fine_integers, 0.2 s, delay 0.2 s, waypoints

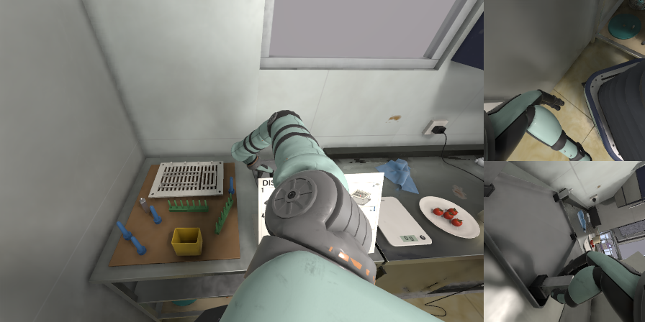R 238 -625 861, -25 23 -94, -76 -65 4, 16, tips 13 25 104, 18 52 105, 3 53 105. L 86 275 537, -56 -40 -73, -67 -29 68, 81, tips 13 10 103, 18 -89 104, 3 -90 105. Base. Head -59 40. Camera 50 -74 1497, 38 -65 -66, -86 -52 3
23837,-62544,86080,-27163,12530,4996,1573,1274,2459,10433,1777,5245,10540,321,5339,10514,8642,27491,53745,20541,-12732,-3786,8060,1276,1037,10330,1781,-8905,10425,345,-8954,10525,0,0,0,-10269,7029

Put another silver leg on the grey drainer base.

23837,-62544,84880,-27207,12409,4919,94,1329,3542,10137,1735,4521,10326,336,5083,10364,8627,27489,53749,20489,-12730,-3736,8060,1268,1035,10330,1782,-8905,10426,344,-8954,10525,32,10,1,-10248,7023
